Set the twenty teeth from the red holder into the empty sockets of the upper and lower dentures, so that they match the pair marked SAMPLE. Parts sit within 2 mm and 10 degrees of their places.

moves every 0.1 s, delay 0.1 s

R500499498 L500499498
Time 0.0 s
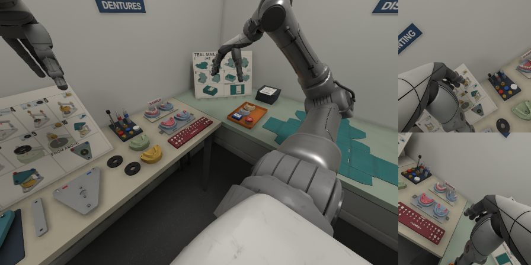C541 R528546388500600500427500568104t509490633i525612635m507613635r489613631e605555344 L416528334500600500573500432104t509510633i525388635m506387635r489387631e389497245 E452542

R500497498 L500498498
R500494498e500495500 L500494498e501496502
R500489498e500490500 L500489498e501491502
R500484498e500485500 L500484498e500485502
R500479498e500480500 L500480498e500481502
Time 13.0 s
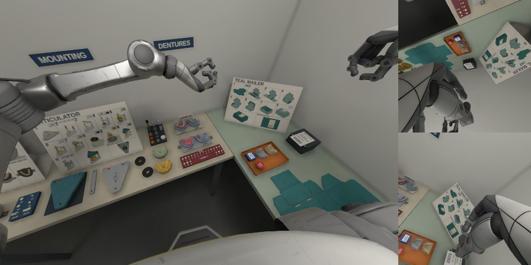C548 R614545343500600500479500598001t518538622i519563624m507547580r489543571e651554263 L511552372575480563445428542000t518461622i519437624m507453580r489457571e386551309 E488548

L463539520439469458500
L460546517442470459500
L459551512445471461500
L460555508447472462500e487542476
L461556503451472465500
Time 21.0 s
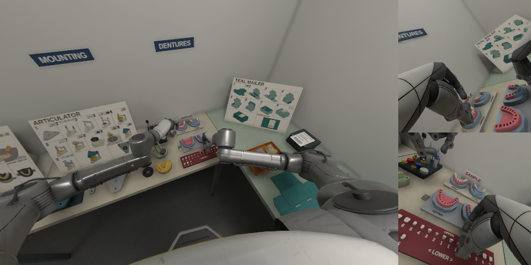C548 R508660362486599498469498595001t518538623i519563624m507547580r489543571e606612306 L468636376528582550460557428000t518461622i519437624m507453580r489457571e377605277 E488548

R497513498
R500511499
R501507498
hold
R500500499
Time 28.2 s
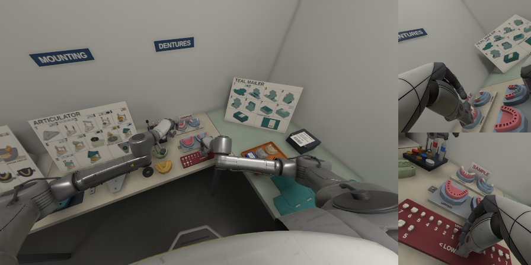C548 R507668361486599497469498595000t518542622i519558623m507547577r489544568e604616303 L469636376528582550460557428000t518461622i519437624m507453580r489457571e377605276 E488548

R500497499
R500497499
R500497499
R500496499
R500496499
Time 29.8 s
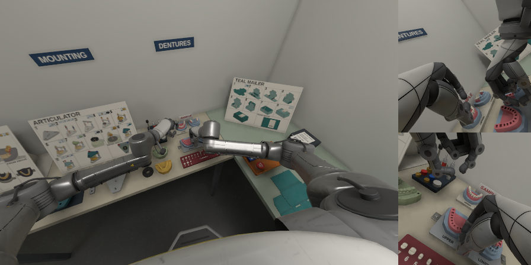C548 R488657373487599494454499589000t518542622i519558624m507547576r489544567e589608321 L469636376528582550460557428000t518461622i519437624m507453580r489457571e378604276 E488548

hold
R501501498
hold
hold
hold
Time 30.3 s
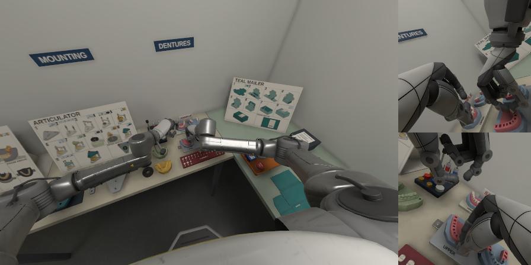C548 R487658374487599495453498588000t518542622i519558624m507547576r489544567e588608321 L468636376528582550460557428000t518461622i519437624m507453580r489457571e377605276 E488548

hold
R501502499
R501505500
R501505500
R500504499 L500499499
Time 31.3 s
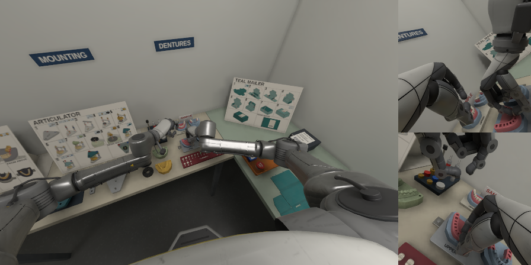C548 R487661374487599495453498588000t518542622i519558624m507547576r489544567e588610320 L469636376528582550460557428000t518461622i519437624m507453580r489457571e377605276 E488548

hold
hold
Rt500501500
Rt500500499i500499500
Rt500499500i500501500
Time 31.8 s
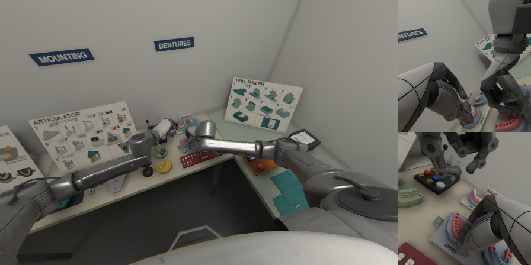C548 R487661374487599495453498588000t518542622i519558624m507547576r489544567e588610320 L469636376528582550460557428000t518461622i519437624m507453580r489457571e377605276 E488548

Rt500499500
Rt500499500i500502500
Rt500498500i500502500
Ri500502500
Ri500503500m500500502r500500502
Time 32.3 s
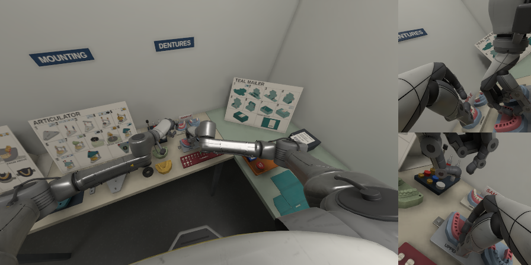C548 R487661374487599495453498588000t518539622i519561624m507547576r489544567e588610320 L469636376528582550460557428000t518461622i519437624m507453580r489457571e377605276 E488548

R501496499i499502500r500500503
R501491499m500500502r500500503
R508488496500502500500m500500502r500500502
R520488490500505500500m499500502r500500502
R533493484500506500500m499500502
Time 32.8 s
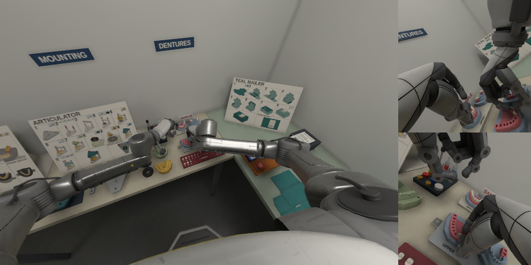C548 R491657372486599496456498590000t518539622i519563624m507547579r489544571e592609318 L469636376528582550460557428000t518461622i519437624m507453580r489457571e378605276 E488548

R543499480500507500500
R544508479499508499500e535501476
R540516481499508499500e529503475
R528519487500506500500e519506478
R514517493500503500500
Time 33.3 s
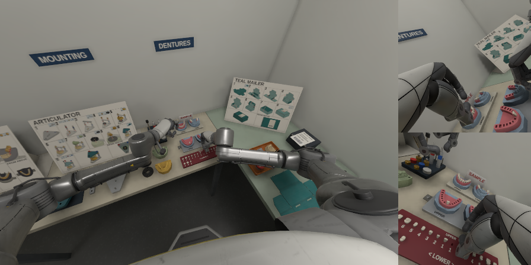C548 R510662363486599497468498595000t518539622i519563624m506547580r489544571e608611305 L468636376528582550460557428000t518461622i519437624m507453580r489457571e377605277 E488548

R503511497
hold
R500500499
hold
hold
R500503499
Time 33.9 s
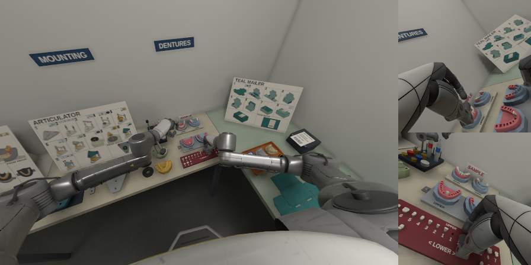C548 R511665362486599497469499595000t518539622i519563624m506547580r489544571e608612304 L469636376528582550460557428000t518461622i519437624m507453580r489457571e377604277 E488548

R500506499
R500507499
R500504499
R500503499
hold
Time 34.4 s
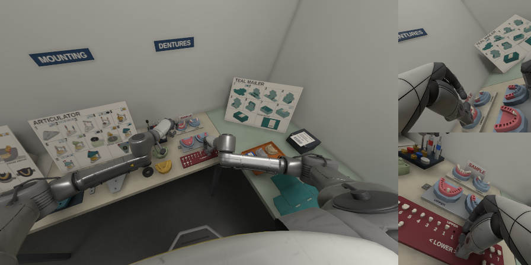C548 R511668363486599497469499595000t518539622i519563624m506547580r489544571e608613303 L468636376528582550460557428000t518461622i519437624m507453580r489457571e377604277 E488548

R500501499
Ri500498500
Rt501504501i501495500
hold
Rt501504501i501495500
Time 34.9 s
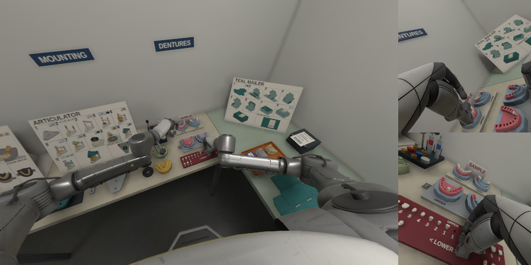C548 R511668363486599497469498595000t518542623i520560624m506547580r489544571e607613303 L468636376528582550460557428000t518461622i519437624m507453580r489457571e377604277 E488548

Rt500501500i500499500
Rt500503498i500497498m500500499r500500498
Rt500504498m500500497r500500497
Rt500504498i500495498m500500496r500500497
Rr500500497
R500498499t500504499m500500497r500500497
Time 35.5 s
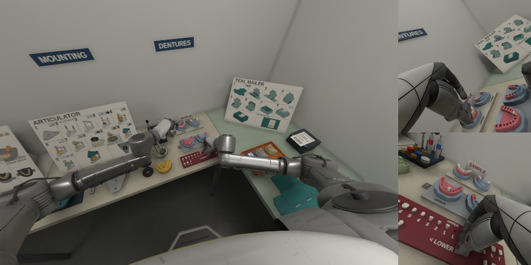C548 R511668363486599497469499595000t518543622i519558624m507547576r489544568e607613303 L468636376528582550460557428000t518461622i519437624m507453580r489457571e377604277 E488548

R500497499t500504499m500500497r500500497
R500497499t500504499r500501498
R500497499
R500496499
R500496499
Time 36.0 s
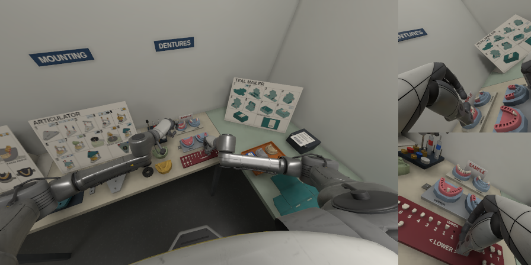C548 R512667363486599497469499595000t518543623i519558624m507547573r489545565e608613303 L468636376528582550460557428000t518461622i519437624m507453580r489457571e377604277 E488548

R500497499
hold
hold
hold
R499493499
R497487500500498500500
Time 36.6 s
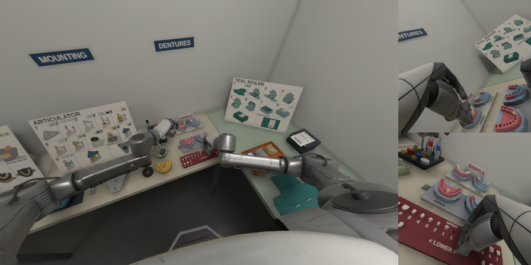C548 R511666362486599497469499595000t518543623i519558624m507547573r489545565e608613303 L468636376528582550460557428000t518461622i519437624m507453580r489457571e377604277 E488548

R487481507500488500500
R475478514500478500500
R463480520500471500500
R458485522500467500500e473460549
R459491521500467500500e469459547
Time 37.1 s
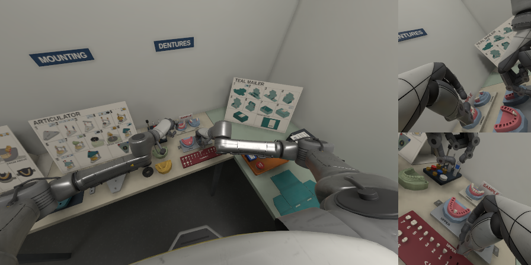C548 R497658370489599492434499575000t518543623i519558624m507547573r489545565e601599321 L468636376528582550460557428000t518461622i519437624m507453580r489457571e377605276 E488548

R467495518500471501500e469463539
R480500511500481501500e478477524
R493502504e489492509
R500503499500498501500
hold
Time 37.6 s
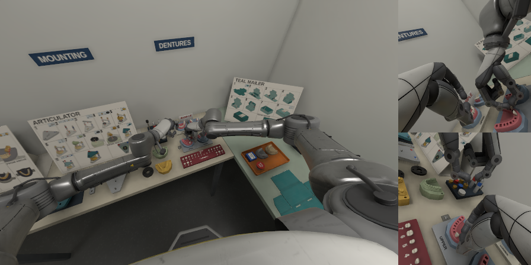C548 R489658375491599489415499553000t518543623i519558624m507547573r489545565e593589331 L469636376528582550460557428000t518461622i519437624m507453580r489457571e378605276 E488548

R500500499
hold
hold
hold
R500502499
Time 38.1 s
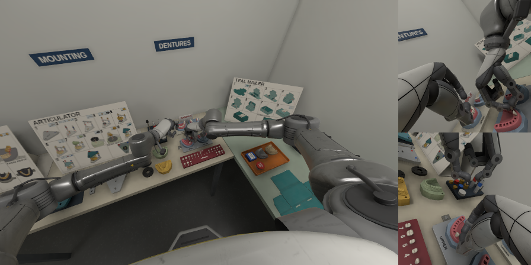C548 R488658375491599489415498553000t518543623i519558624m507547573r489545565e593589331 L469636376528582550460557428000t518461622i519437624m507453580r489457571e378605276 E488548

R501505499
R501506499
R500504498
R499502498
R500502499
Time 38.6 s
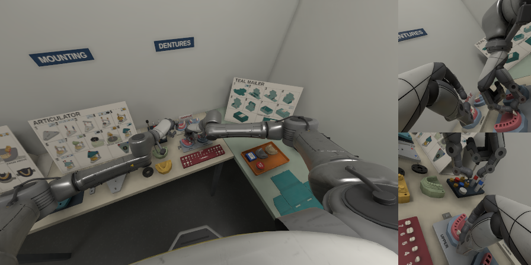C548 R488661375491599489415498553000t518543623i519558624m507547573r489545565e592591330 L469636376528582550460557428000t518461622i519437624m507453580r489457571e377605276 E488548

R500502499
R500503499
hold
hold
Rt500504499i501497499m500501499
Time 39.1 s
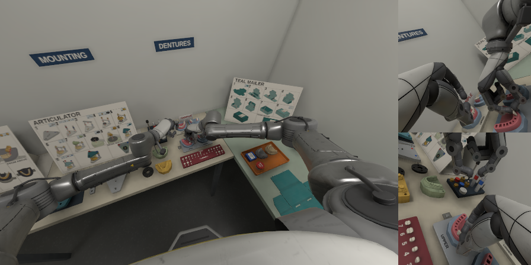C548 R488661376491599489415498553000t518542622i519557623m507547573r489545565e592591331 L469636376528582550460557428000t518461622i519437624m507453580r489457571e377605277 E488548

Rt500504499
R501501499t499504499
R501499499t499504499
R501495499t500504499
R501492498t500505498i500497499
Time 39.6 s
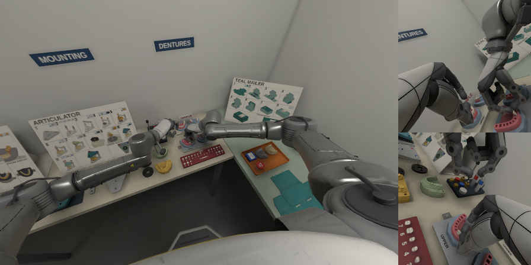C548 R489660375491599489415498553000t518542623i520558624m507548572r489545565e592591331 L469636376528582550460557428000t518461622i519437624m507453580r489457571e378605276 E488548

R500491498t500505498
Rt500504498i500498499
Rt499504498m500500501
Rt499504498
Rt499504499
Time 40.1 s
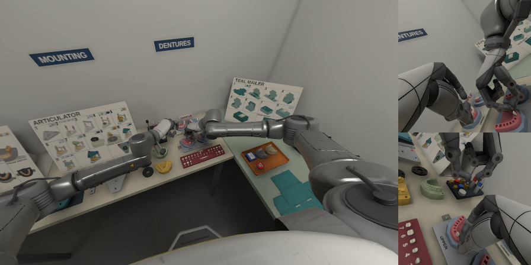C548 R489658375491599489415498553000t518542623i520558624m507548573r489545565e593590331 L469636376528582550460557428000t518461622i519437624m507453580r489457571e377605276 E488548

Rt499504499
Rt499504499
R500500499t499504498
R500503499
R500505499
R499505499
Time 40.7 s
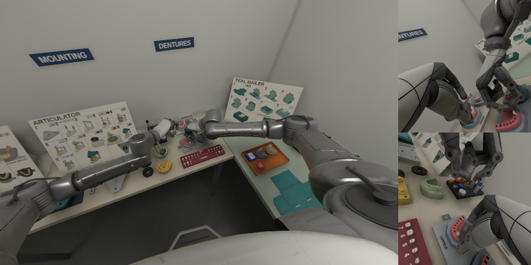C548 R488659375491599489415498553000t518543623i520558624m507548573r489545565e592590331 L469636376528582550460557428000t518461622i519437624m507453580r489457571e377605276 E488548

R499503499
R500502498
R501502498
R501502499
R500502499
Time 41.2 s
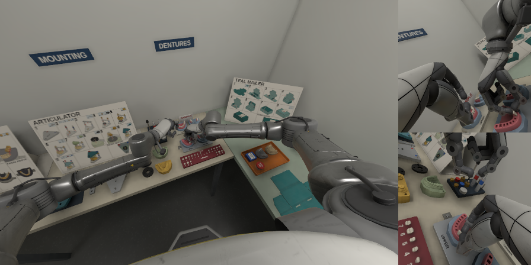C548 R488661375491599489415498553000t518543623i520558624m507548573r489545565e592591330 L469636376528582550460557428000t518461622i519437624m507453580r489457571e377605276 E488548

hold
hold
Rt499503499
Rt500501500i500499500
Rt500499500i500501500
hold
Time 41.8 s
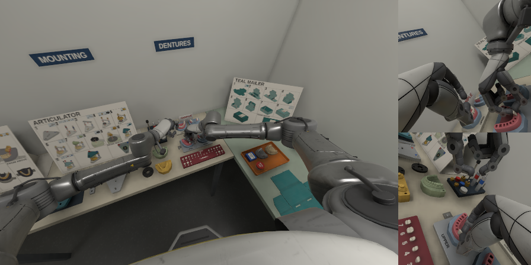C548 R488662375491599489415498553000t518542623i520559624m507548573r489545565e592592330 L469636376528582550460557428000t518461622i519437624m507453580r489457571e377605276 E488548

Rt500499500i500501500
Rt500499500i500502500
Rt499496500i499504500
Rt499495500i499505500
Rt499495500i499505500
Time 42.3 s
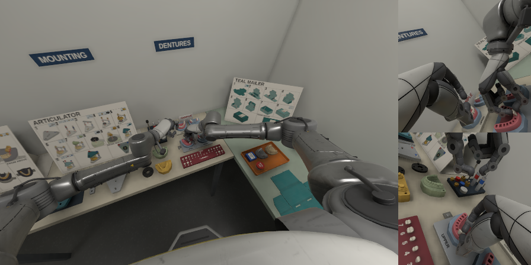C548 R488662375491599489415498553000t518539622i519562624m507548573r489545565e592592330 L469636376528582550460557428000t518461622i519437624m507453580r489457571e377605276 E488548

Ri500503500
R500498499t499497500i500499500
R501494499t500500501i500499500m500500502r500499502
R503489498501503500500t500502500i500499500r500499504
R515487492500512499500m500500502r500499505
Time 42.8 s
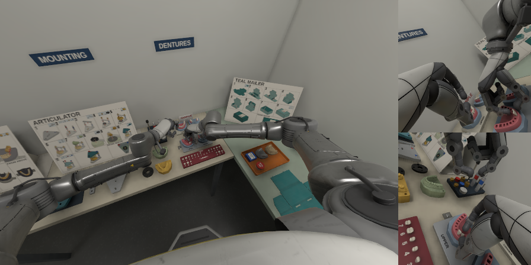C548 R489660375491599489416498554004t517536623i519564624m507548575r489544567e593591330 L469636376528582550460557428000t518461622i519437624m507453580r489457571e378605276 E488548

R530488486500522500500m500500502
R544494481500529500500m500500502r500500502
R551502478500532500500m500500502r500500501
R548513479500532500500m500500502r500500501
R539520483500530500500m500500502e517529461
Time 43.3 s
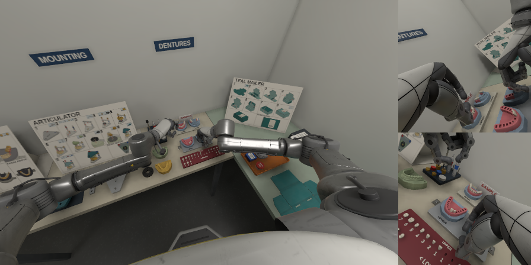C548 R510659367486599495453498588002t517537622i519564624m507547577r489544571e609604311 L468636376528582550460557428000t518461622i519437624m507453580r489457571e377605277 E488548

R522519489500519499500m500500502
R508514495500508499500m500500502
R501507499
hold
hold
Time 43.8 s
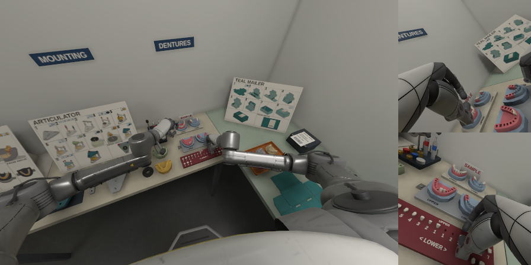C548 R516665364486599497469499595002t517537622i519564624m507547580r489544571e611609304 L468636376528582550460557428000t518461622i519437624m507453580r489457571e377604276 E488548

R500499498
R500500499
R500503499501501500500
R500506499
R500507499
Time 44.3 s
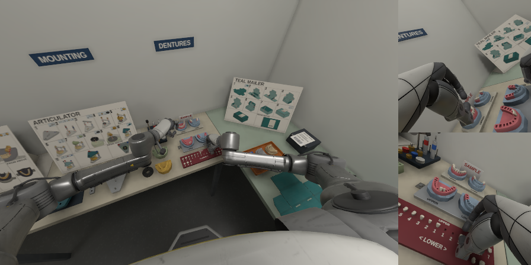C548 R516666364486599498469498595002t517537622i519564624m507547580r489544571e611610303 L468636376528582550460557428000t518461622i519437624m507453580r489457571e377604277 E488548

R500505499
R500503499
R500502499
hold
hold
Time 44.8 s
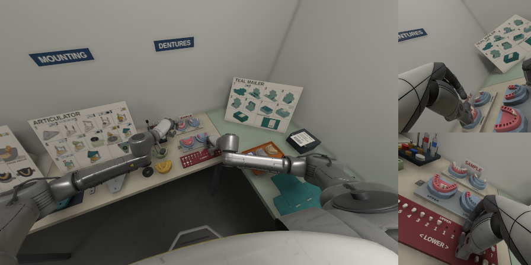C548 R516668364486599498469498595002t518538622i519564624m507547580r489544571e610611302 L468636376528582550460557428000t518461622i519437624m507453580r489457571e377604277 E488548

Rt501503500i500497500
Rt501505500i500495500
hold
Rt500499500i500495500
Rt500501500i500499500
Rt500503499i500499499m500500498r500500498
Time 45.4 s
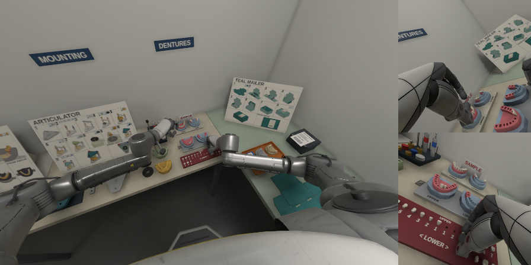C548 R516668364486599498469498595000t518540622i519560624m507547580r489544571e610611302 L468636376528582550460557428000t518461622i519437624m507453580r489457571e377604277 E488548

Rm500500497r500500497
hold
Ri500498500m500500498r500500498
hold
Rm500500499
R500498499
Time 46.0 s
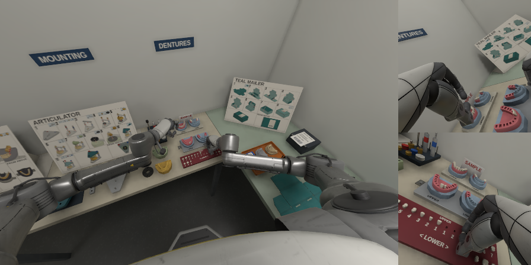C548 R516668364486599498469498595000t518542622i519560624m507547576r489544567e610611302 L468636376528582550460557428000t518461622i519437624m507453580r489457571e377604277 E488548

hold
R499497499
R499496499
R500495499
R500496499
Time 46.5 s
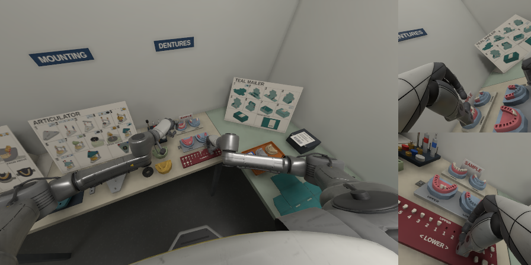C548 R516667364486599498469498595000t518542622i519560624m507547576r489544567e611611302 L468636376528582550460557428000t518461622i519437624m507453580r489457571e377604277 E488548

hold
hold
hold
R500498500
R499498501
R498498502
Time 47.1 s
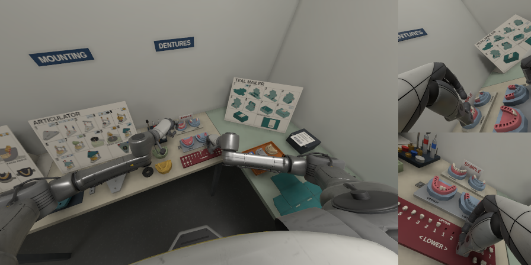C548 R515667365486599498469498595000t518542622i519560624m507547576r489544567e610611303 L468636376528582550460557428000t518461622i519437624m507453580r489457571e377604277 E488548

R498499503
R499501502
R499502501
Rt500501500i500499500
R500500499t500499500i500501500
